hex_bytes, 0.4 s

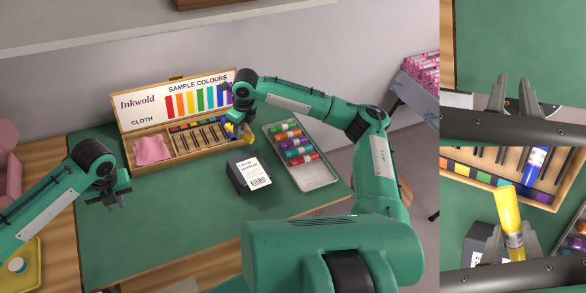R 101 792 702, 1 100 -2, 64 1 77, 25. L -251 751 390, 0 100 -1, 93 0 37, 18. Camera 913, 3 78 62, 100 -4 0

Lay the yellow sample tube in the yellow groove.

C755D78BE7EF80CC46FFF8007F9802800800800D5B
